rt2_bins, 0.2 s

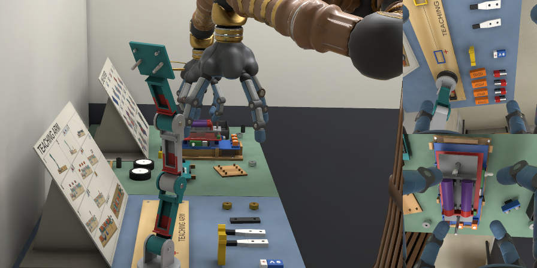R 552 -374 136, 0 2 -100, -64 -77 -2, 104, tips 0 -62 179, 61 0 179, 0 61 179, -63 1 179. L 480 333 287, 0 0 -100, -78 -63 0, 195, tips 0 110 179, 110 0 179, 0 -110 179, -110 0 179. Base. Camera 506 1751 652, 2 -96 -27, -100 -2 2

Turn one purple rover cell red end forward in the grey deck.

0 127 131 135 128 128 133 119 128 128 128 128 128 128 128 128 128 128 128 128 128 128 128 128 128 128 0 128 128 128 128 128 128 128 128 128 128 128 128 128 128 128
